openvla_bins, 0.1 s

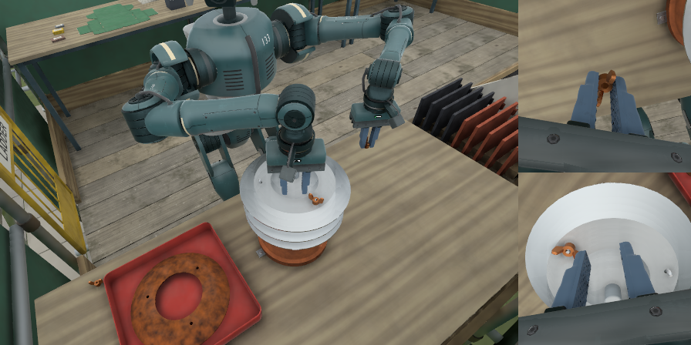R 77 33 656, 7 68 73, -100 5 5, 32. L 301 -83 840, 7 69 72, -100 8 2, 14. Base. Camera 829, -7 -68 -73

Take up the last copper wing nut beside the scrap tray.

110 133 129 128 134 134 74 113 127 119 127 118 117 1 128 128 128
